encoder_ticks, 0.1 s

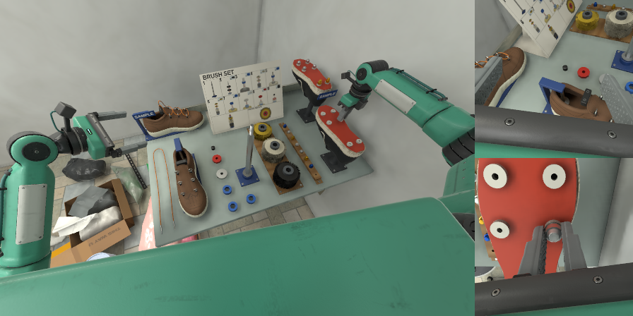R joints 56 60 -58 70 74 -85 166, 629 -573 193, 1 0 -100, 33 -94 1, 18. L joints 10 35 2 124 74 -70 137, 550 230 353, 55 -71 -44, -83 -47 -29, 110. Torso joints 786. Base. Camera 125 -15 764, 54 -10 -83, -18 -98 0
2687,2732,1384,2843,2890,1079,3942,18,2167,2446,2070,3461,2885,1252,3604,110,786,0,0,2048

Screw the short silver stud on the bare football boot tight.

2689,2732,1385,2842,2891,1076,3941,33,2166,2446,2071,3462,2886,1252,3603,110,786,0,0,2048
